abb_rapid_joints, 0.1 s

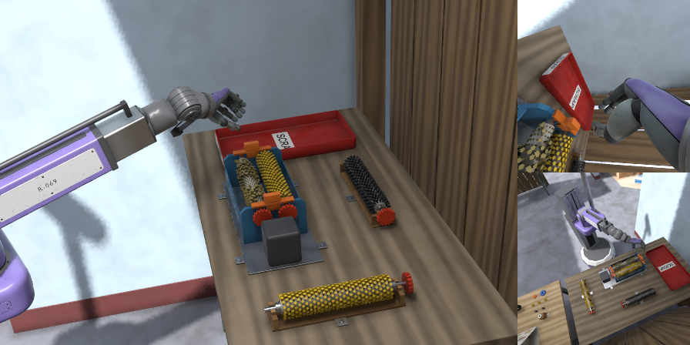R joints 7 103 87 38 -51 -88, 774 8 202, 66 -16 -74, 46 86 22, 26, tips 15 27 122, 21 68 123, 4 68 123, -12 69 120, -28 70 107. Torso joints 510. Base. Camera -60 -1506 1042, 44 75 -50, 83 -55 -8
MoveAbsJ [6.6,102.7,87.2,38.2,-50.7,-88.4], vmax, fine, tool0;
g_MoveTo 26.1;
Set_thumb [15.2,26.8,122.0];
Set_index [21.2,67.9,123.1];
Set_middle [4.1,67.7,123.0];
Set_ring [-12.4,68.6,119.8];
Set_little [-27.7,70.4,107.3];
Set_torso [510.1];
Set_base [0.0,0.0,0.0];

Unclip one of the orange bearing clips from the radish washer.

MoveAbsJ [5.7,103.0,101.6,32.8,-54.4,-92.5], vmax, fine, tool0;
Set_thumb [15.2,26.0,121.4];
Set_index [21.1,67.8,123.1];
Set_middle [4.1,67.0,122.6];
Set_ring [-12.4,68.5,119.8];
Set_base [0.0,0.2,0.0];
